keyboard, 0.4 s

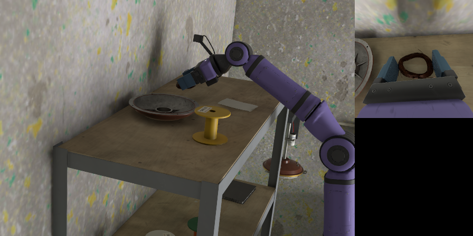R 57 430 1625, -82 54 17, 21 0 98, 77. Camera 881, 2 32 95, 100 -7 0

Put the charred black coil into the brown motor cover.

> a18 r19 s61 q8 x10
